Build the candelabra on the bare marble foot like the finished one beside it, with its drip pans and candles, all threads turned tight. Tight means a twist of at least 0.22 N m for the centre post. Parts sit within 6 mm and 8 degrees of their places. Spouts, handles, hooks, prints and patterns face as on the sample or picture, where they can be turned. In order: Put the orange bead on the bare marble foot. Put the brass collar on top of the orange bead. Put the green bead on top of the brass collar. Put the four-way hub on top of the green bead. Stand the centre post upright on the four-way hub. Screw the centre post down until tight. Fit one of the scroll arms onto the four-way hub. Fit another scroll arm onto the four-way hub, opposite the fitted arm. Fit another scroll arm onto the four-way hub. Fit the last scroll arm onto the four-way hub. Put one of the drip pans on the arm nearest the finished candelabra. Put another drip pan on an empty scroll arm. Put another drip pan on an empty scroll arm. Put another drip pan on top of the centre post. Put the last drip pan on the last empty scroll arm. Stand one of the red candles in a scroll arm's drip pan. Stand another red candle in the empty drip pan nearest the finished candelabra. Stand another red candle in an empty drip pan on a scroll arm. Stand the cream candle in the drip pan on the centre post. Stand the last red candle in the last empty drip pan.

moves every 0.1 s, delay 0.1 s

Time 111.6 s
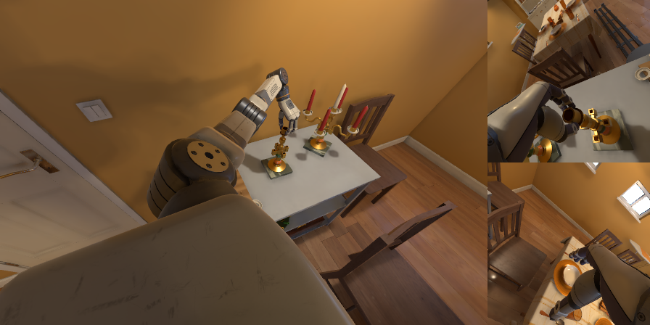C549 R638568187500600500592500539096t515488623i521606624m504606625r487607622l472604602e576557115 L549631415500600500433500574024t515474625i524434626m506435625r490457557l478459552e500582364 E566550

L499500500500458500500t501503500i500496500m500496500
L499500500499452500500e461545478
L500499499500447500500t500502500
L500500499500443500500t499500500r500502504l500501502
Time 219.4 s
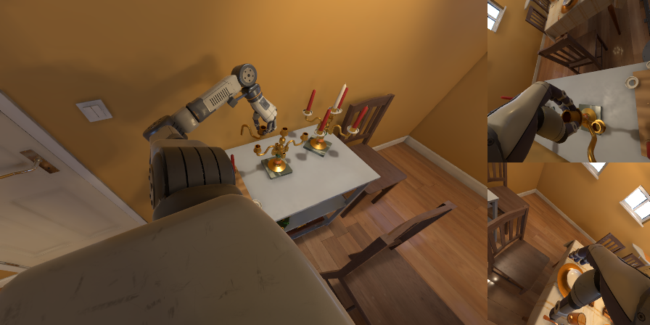C549 R635569194501600502590498543096t515488623i521606624m504606625r487607622l472604602e577559117 L523613395501598520419489558019t516471624i524440625m506435625r490457556l478458551e443584356 E566550

L540494487498520498500
L538504487498519498500e522471521
L536512488499518498500e524479517
L534520489499518498500e531498512
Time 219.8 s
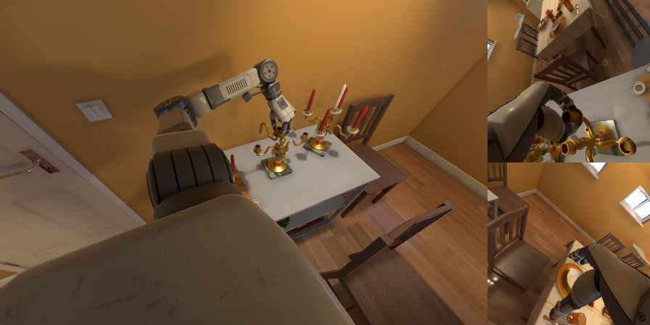C549 R635569194501600502590498543096t515488623i521606624m504606625r487607622l472604602e577559117 L538614390507598516436492577019t515471624i525440625m507435625r490457556l478458551e452573364 E566550

L536526489499518497500e539522505
L538532488498519498500
L539534487499519498500
L533533489499516498500
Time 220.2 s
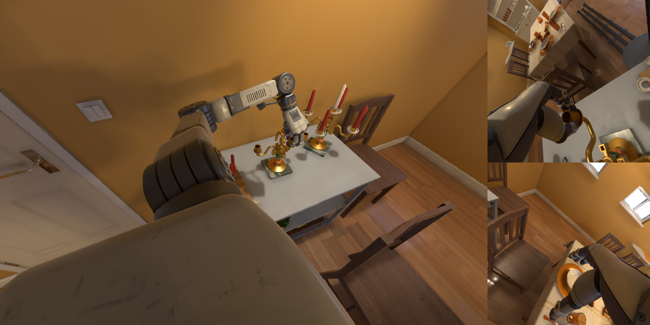C549 R635569194501600502590498543096t515488623i521606624m504606625r487607622l472604602e577559117 L553625385513598512457495590019t515471624i525440625m507435625r490457556l478458551e469584365 E566550

L522532492500511499500
L510524496500505500500
L502512498
hold
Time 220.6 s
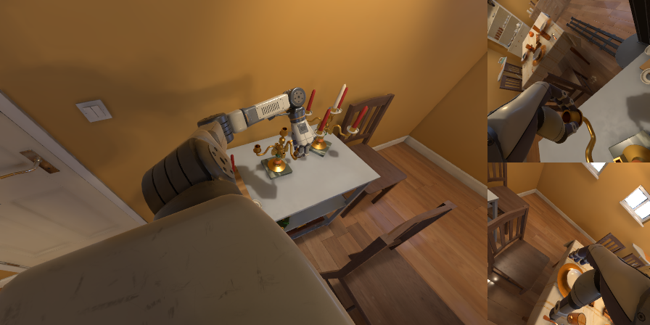C549 R635570194501600502590498543096t515488623i521606624m504606625r487607622l472604602e577559117 L559635383515598509467496594019t515471624i525440625m507435625r490457556l478458551e478590363 E566550

hold
Lt505463483m498521490
L500500500501500499500
L499506501500496497500
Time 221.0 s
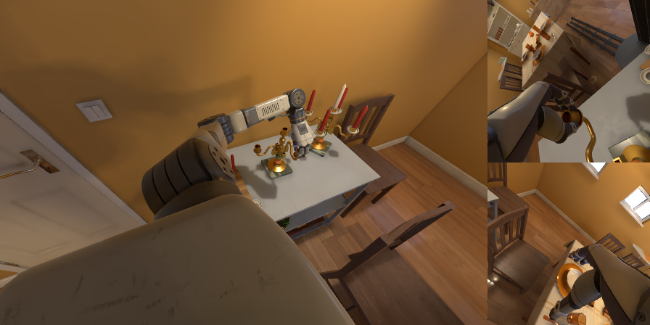C549 R635570194501600502590498543096t515488623i521606624m504606625r487607622l472604602e577559117 L559635383516598510467496594018t515471624i525440625m506435625r490457556l478458551e477590363 E566550

L498512501500493496500
L497511501500494497500
hold
hold
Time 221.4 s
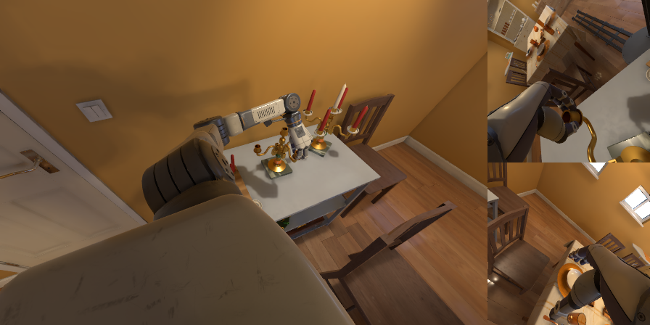C549 R635569194501600502590498543096t515488623i521606624m504606625r487607622l472604602e577559117 L558639383519598511460498592018t516471624i525440625m506435625r490457556l478458551e474591362 E566550

hold
hold
hold
L500500499500503500500
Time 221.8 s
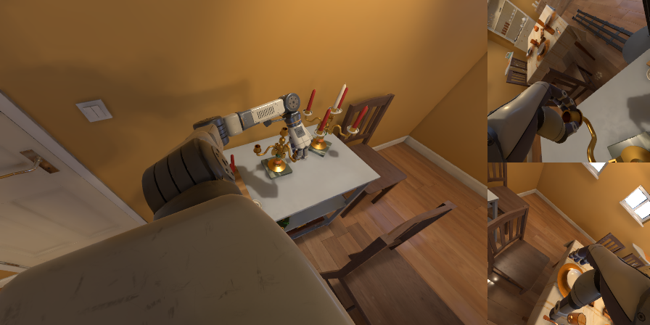C549 R635570194501600502590498543096t515488623i521606624m504606625r487607622l472604602e577559117 L558639383519598511460498592018t516471624i525440625m506435625r490457556l478458551e474591362 E566550

L500500499500505501500
L501500499500505501500
hold
hold
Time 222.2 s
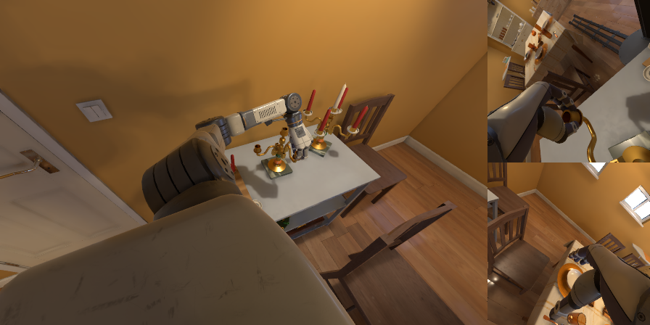C549 R635570194501600502590498543096t515488623i521606624m504606625r487607622l472604602e577558117 L559639383519598509466498594018t516471624i525440625m506435625r490457556l478458551e476591362 E566550

hold
hold
L499503500
L498507501
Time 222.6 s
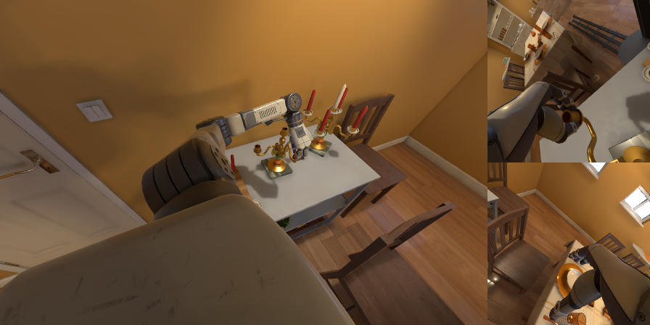C549 R635569194501600502590498543096t515488623i521606624m504606625r487607622l472604602e577559117 L559640383519598509466498594018t516471624i525440625m506435625r490457556l478458551e476591362 E566550

L498510501501499501500
L499509500
hold
L499503501500500500500
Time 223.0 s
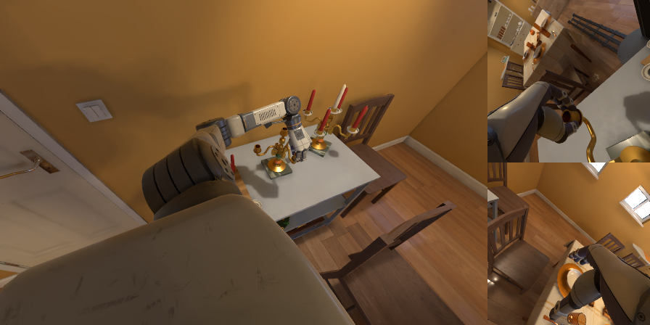C549 R635570194501600502590498543096t515488623i521606624m504606625r487607622l472604602e577559117 L558643383518598510465497594018t516471624i525440625m506435625r490457556l478458551e476592362 E566550

hold
hold
hold
L500499499
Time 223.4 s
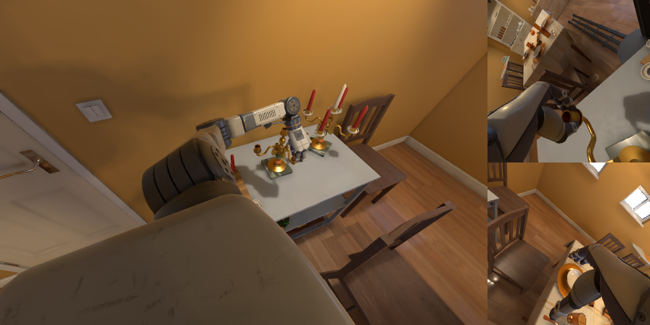C549 R635569193501600502590498543096t515488623i521606624m504606625r487607622l472604602e577559116 L558643383518598510465497594018t516471624i525440625m506435625r490457556l478458551e476592361 E566550

L500501499
L500505500
L500510500
L500512500
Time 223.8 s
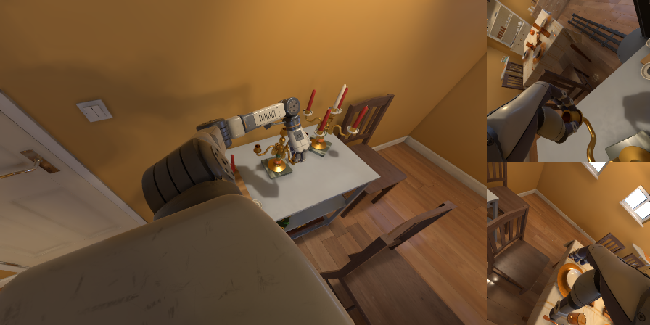C549 R635569194501600502590498543096t515488623i521606624m504606625r487607622l472604602e577559117 L558645383518598510465497594018t516471624i525440625m506435625r490457556l478458551e476593361 E566550

L500511500
L500506500
hold
Lt503463483m499522489
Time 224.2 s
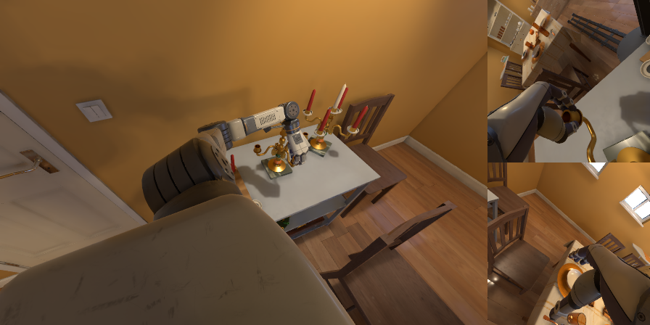C549 R635569194501600502590498543096t515488623i521606624m504606625r487607622l472604602e577559117 L558648383518598510465497594018t516471624i525440625m506435625r490457556l478458551e477594360 E566550

hold
hold
L500500500t502475490i498507497m504519491
Lt501493498i499500500m504506498
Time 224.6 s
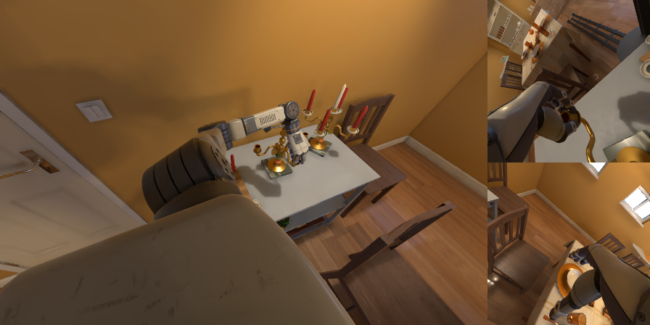C549 R635569194501600502590498543096t515488623i521606624m504606625r487607622l472604602e577558117 L558648383518598510465497594014t515469624i524445624m499435625r490457556l478458551e477594360 E566550

Lt501502500i501496501m502499500
Lt500504500i501494501m501497500
Lt500506500i501491501m500496499
Lt500510500i500486500m501492499r500502503l500501501
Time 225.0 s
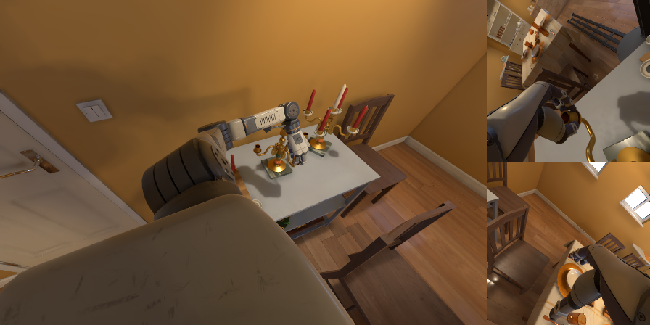C549 R635569194501600502590498543096t515488623i521606624m504606625r487607622l472604602e577559117 L558648383518598510465497594024t516473624i525438625m501431626r490457556l478458551e477594360 E566550

Lt500507501i499490501m504492500r500502506l501502505
Lt500503500m504497500r500501504l500501504
Lm503502500r500500503l500501503
Lt500499500r500500502l501502503
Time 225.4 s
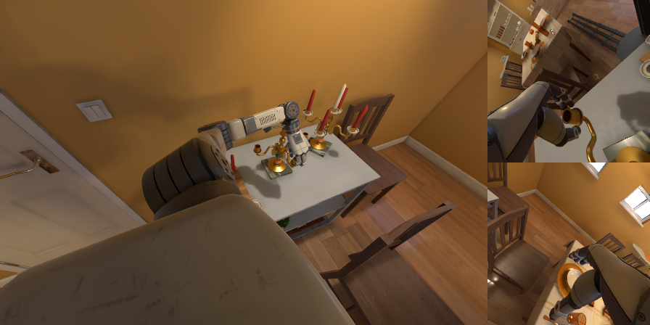C549 R635569194501600502590498543096t515488623i521606624m504606625r487607622l472604602e577559117 L558648384518598510465497594038t516479624i524428626m505425625r490459561l478460555e477594360 E566550

Lm501502500
Lr500500502l501501502
Lr500500502l500500501
Lt499501500i500498499m500499500r500500502
L498489499t499504500i500496499m500496500r500500502l500499501
L496473498i500496500
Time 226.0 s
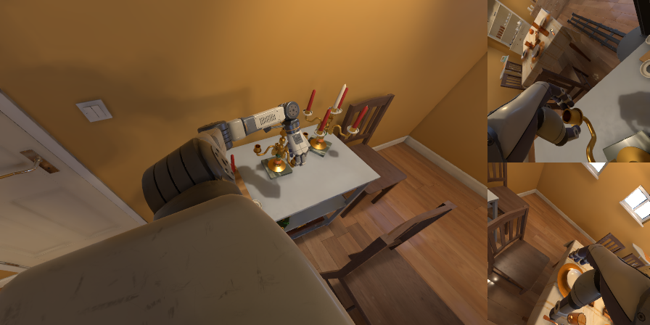C549 R635569194501600502590498543096t515488623i521606624m504606625r487607622l472604602e577559117 L558648383518598510465497594037t515479624i524427625m506427625r490459565l479462558e476594360 E566550

L486466498498495500500l500499501
L473471497496488500500t500501500
L463481496494482500500
L460488496494480500500
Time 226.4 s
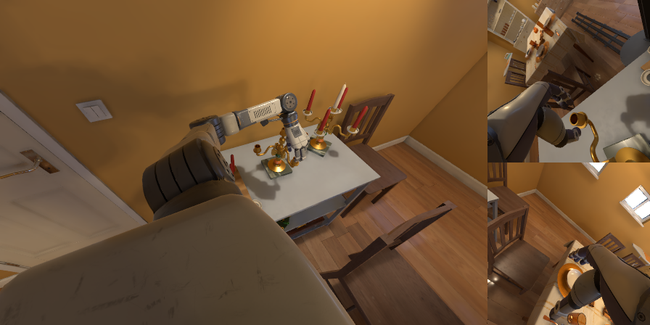C549 R635570194501600502590498543096t515488623i521606624m504606625r487607622l472604602e577558117 L551637383517598509456499590044t515483624i524424625m506423625r490459566l478461559e463587362 E566550

L461493496493480500500e450486490
L461494496493480500500e454496483
L460496496493480501500e456505476
L459497496494480501500
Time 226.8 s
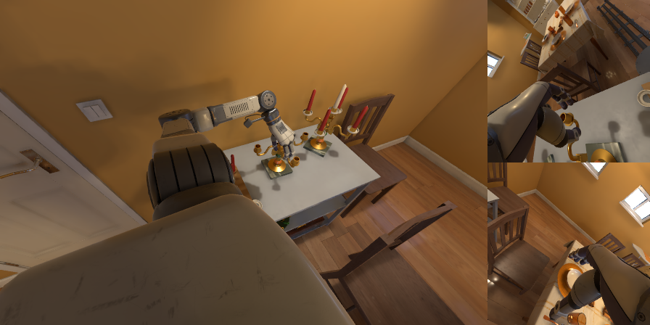C549 R635569194501600502590498543096t515488623i521606624m504606625r487607622l472604602e577558117 L536633381515599504433507574044t515483624i524424625m506423625r490459566l478461559e444584356 E566550

L458499497494480501500
L458501497493480501500
L459502497493480501500
L458505497493479501500
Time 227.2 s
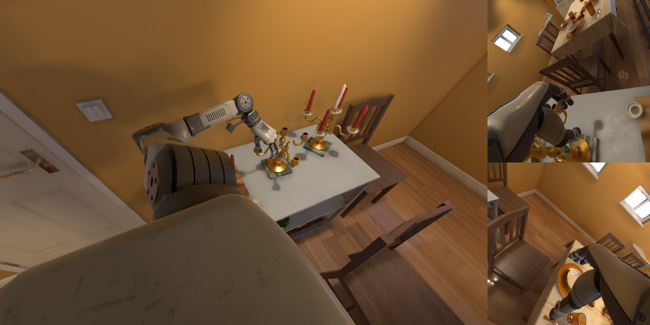C549 R635569194501600502590498543096t515488623i521606624m504606625r487607622l472604602e577559117 L520633379514599499416512552044t515483624i524424625m506423625r490459566l478461559e430590343 E566550

L459507497494479501500e472509461
L459509496494480501500e474506462
L459511496494480501500e476505461
L459513496494480500500
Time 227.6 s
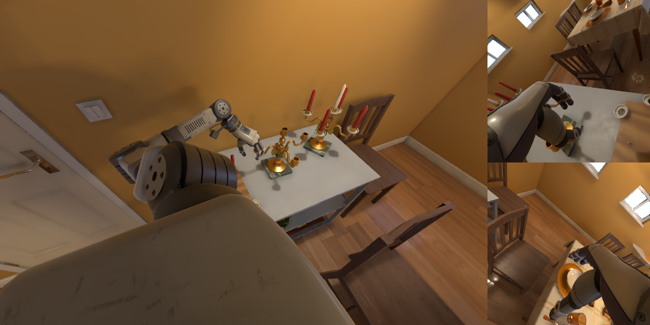C549 R635569194501600502590498543096t515488623i521606624m504606625r487607622l472604602e577559117 L503636378514599495404515525044t515483624i524424625m506423625r490459566l478461559e420593327 E566550

L459514497493479500500
L460514497493480501500e490513461
L460515497494480501500e495515461
L459515496494480501500e495512462
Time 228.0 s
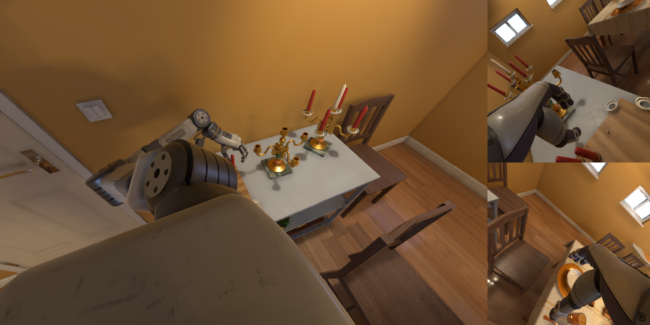C549 R635569194501600502590498543096t515488623i521606624m504606625r487607622l472604602e577559117 L487641376515598490401515497044t515483624i524424625m506423625r490459566l478461559e415598312 E566550

L459515496494480501500e494505465
L459514496494480501500e499510467
L459515496494479501500e504513468
L460515496493479500500
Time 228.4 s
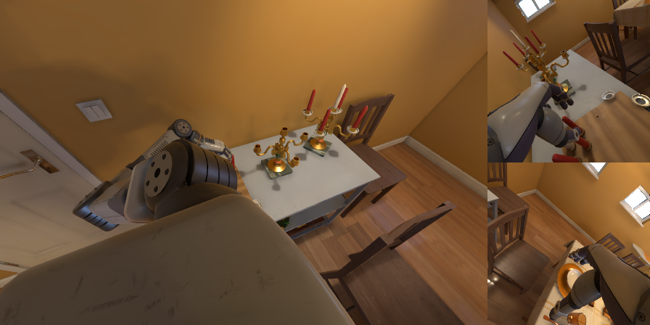C549 R635569194501600502590498543096t515488623i521606624m504606625r487607622l472604602e577559117 L471647375518597487406513468044t515483624i524424625m506423625r490459566l478461559e415602298 E566550

L459515496493480500500
L459514497494480501500
L459514497494480501500
L459514496494480501500
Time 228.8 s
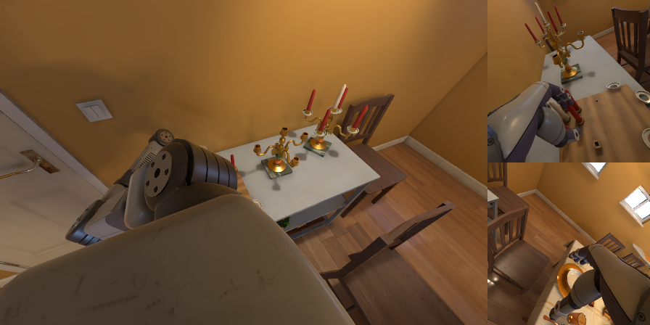C549 R635569194501600502590498543096t515488623i521606624m504606625r487607622l472604602e577559117 L455652373522596483419508442044t515483624i524424625m506423625r490459566l478461559e414602289 E566550

L459515496494480501500
L459515496494480501500
L459515496493480501500
L458514496493479501500
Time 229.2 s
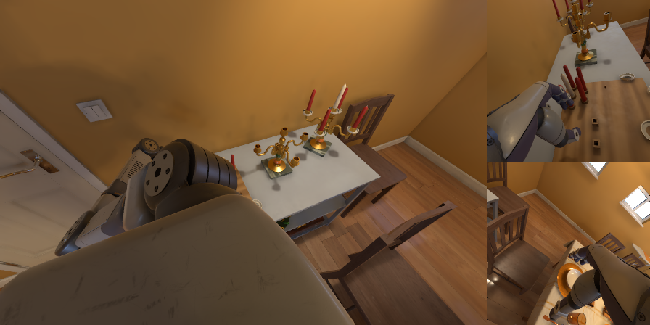C549 R635569194501600502590498543096t515488623i521606624m504606625r487607622l472604602e577559117 L439658372526595482437502422044t515483624i524424625m506423625r490459566l478461559e414602283 E566550

L458515496494479501500
L459514496494479500500
L459515496494480500500
L459514496494480501500
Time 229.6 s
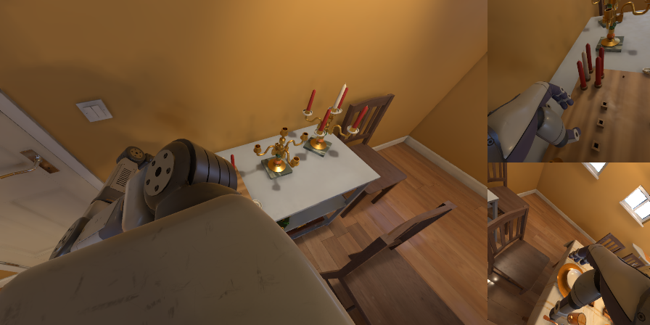C549 R635569194501600502590498543096t515488623i521606624m504606625r487607622l472604602e577559117 L423664370531593481462494408044t515483624i524424625m506423625r490459566l478461559e414601281 E566550

L459515496494480501500
L459514496493480501500
L460514496493480501500
L462513496494481501500
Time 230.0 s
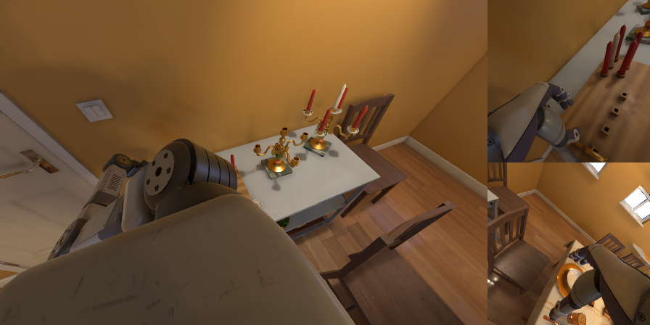C549 R635569194501600502590498543096t515488623i521606624m504606625r487607622l472604602e577559117 L407669369536592482488485402044t515483624i524424625m506423625r490459566l478461559e413600281 E566550

L471510496496486501500
L485505498498493501500
hold
hold
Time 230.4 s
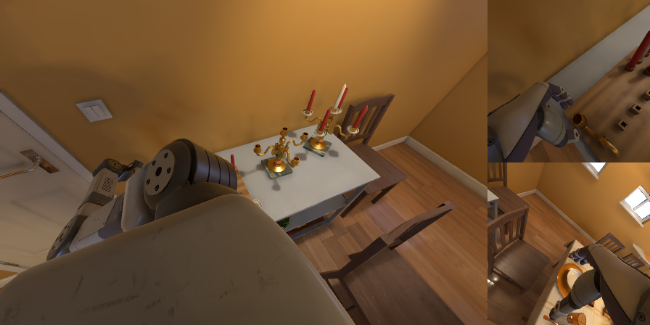C549 R635569194501600502590498543096t515488623i521606624m504606625r487607622l472604602e577559117 L397673368538591484504481402044t515483624i524424625m506423625r490459566l478461559e413600282 E566550

hold
hold
L502510500
L504520500501500500500
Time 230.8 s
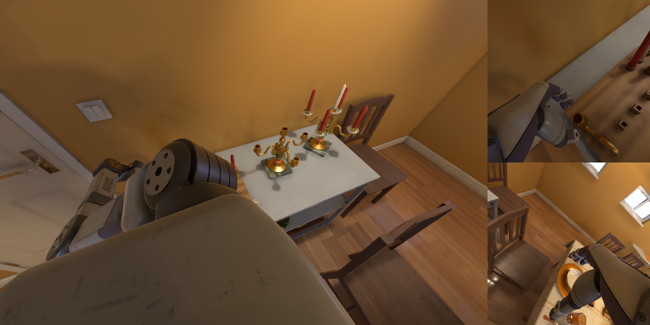C549 R635569194501600502590498543096t515488623i521606624m504606625r487607622l472604602e577559117 L398673368537591484504481402044t515483624i524424625m506423625r490459566l478461559e413600283 E566550

L506526500
L505523500
L504518499
L503515499
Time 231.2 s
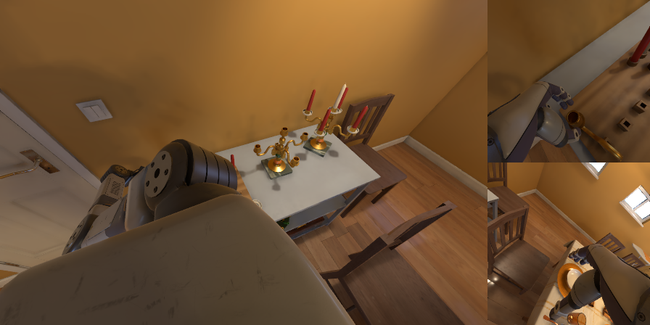C549 R635569194501600502590498543096t515488623i521606624m504606625r487607622l472604602e577559117 L400682367538591484504481402044t515483624i524424625m506423625r490459566l478461559e416605285 E566550

L502509499
hold
hold
Lt500495500i500505500m500505500
hold
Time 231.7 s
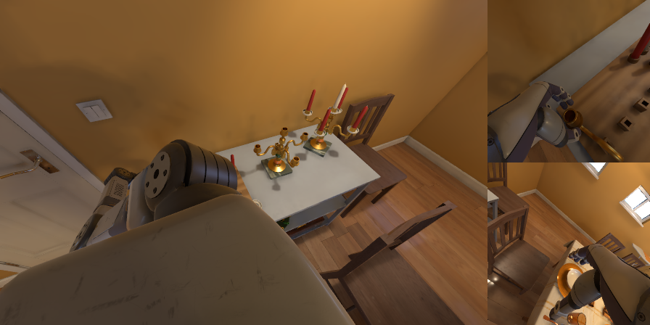C549 R635569194501600502590498543096t515488623i521606624m504606625r487607622l472604602e577559117 L400685367537591484504481402042t515482624i524425625m506424625r490459566l478461559e417606285 E566550

Li500505500m500505500
Lt500496500i500505500m500505500
Li500505500m500505500
Lt500497500i500505500m500505500
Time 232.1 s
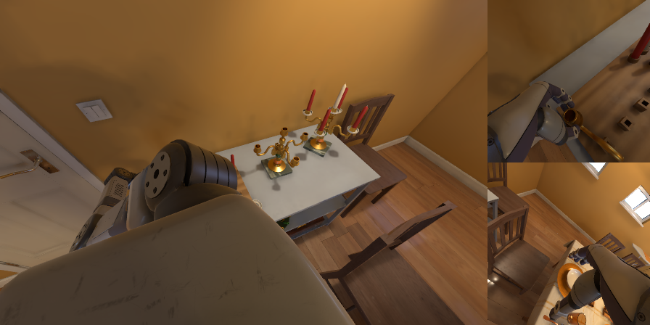C549 R635569194501600502590498543096t515488623i521606624m504606625r487607622l472604602e577559117 L400685367537591484504481402030t515477624i524432626m506431625r490459566l478461559e417606285 E566550

Lt500496500i500505500m500505500
Lt500496500i500506500m500505500
Lt500501500i500501500m500505500
Lt501493499i499504499m500503499
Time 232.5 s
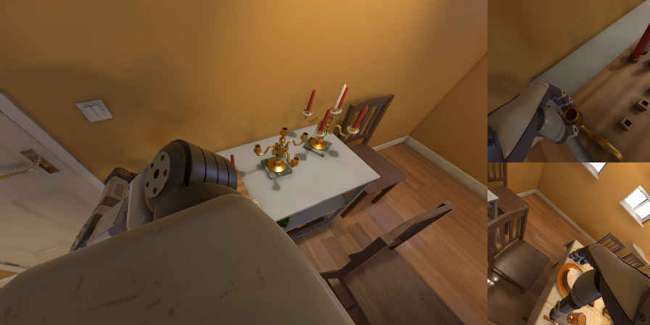C549 R635569194501600502590498543096t515488623i521606624m504606625r487607622l472604602e577559117 L400685367537591484504481402025t515476625i524435626m506437626r490459566l478461559e417606285 E566550

Lt502477493i498511496m499509496r500500498l501500498
Lt504464486i498517494m499514493r500500497
L500499500l501500497
L500490500t504466486i497519493m500515493r500500497
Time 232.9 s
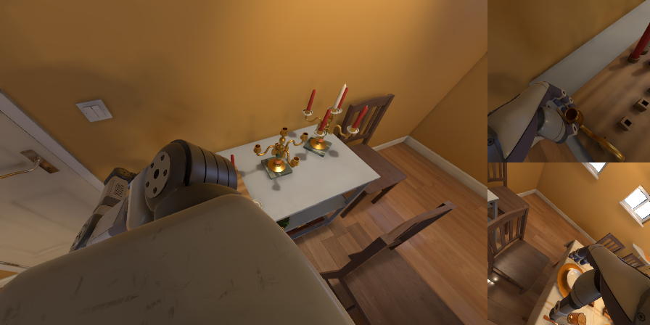C549 R635569194501600502590498543096t515488623i521606624m504606625r487607622l472604602e577559117 L400685367537591484504481402020t514472624i525436626m506438625r490459563l479461557e417606285 E566550

L500480500t505467487r500500497l501500498
L500471500l500500498
L500467500t506465485i496520492m499516492r500500497l500500498
L500468500t507462482i496521491m499518491l500500498
